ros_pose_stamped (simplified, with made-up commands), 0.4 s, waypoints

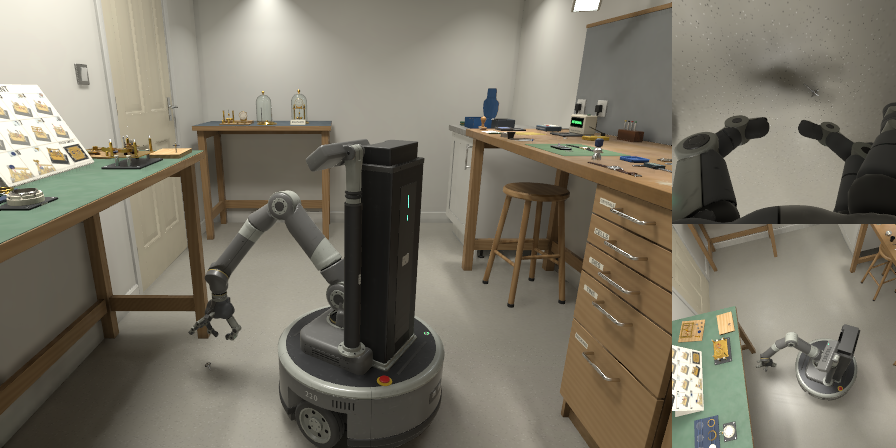R 556 169 164, 3 1 -100, 97 26 3, 35, tips 0 -31 158, 30 124 157, 0 28 160, -30 123 159. Base. Camera -704 1201 1130, 53 -79 -30, -83 -56 0
pose: {position: {x: 0.5556, y: 0.1688, z: 0.1636}, orientation: {x: 0.610, y: 0.792, z: 0.012, w: 0.010}}
gripper: {position: 0.0354}
thumb: {thumb_x: 0.0000, thumb_y: -0.0305, thumb_z: 0.1581}
index: {index_x: 0.0303, index_y: 0.1242, index_z: 0.1570}
middle: {middle_x: 0.0000, middle_y: 0.0282, middle_z: 0.1602}
ring: {ring_x: -0.0303, ring_y: 0.1229, ring_z: 0.1586}
base: {forward: 0.0000, left: 0.0000, turn_left: 0.000}

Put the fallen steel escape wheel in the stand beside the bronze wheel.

pose: {position: {x: 0.5911, y: 0.1777, z: 0.1370}, orientation: {x: 0.417, y: 0.909, z: 0.018, w: 0.008}}
thumb: {thumb_x: 0.0000, thumb_y: -0.0308, thumb_z: 0.1581}
index: {index_x: 0.0303, index_y: 0.1243, index_z: 0.1569}
middle: {middle_x: 0.0000, middle_y: 0.0276, middle_z: 0.1601}
ring: {ring_x: -0.0303, ring_y: 0.1252, ring_z: 0.1567}
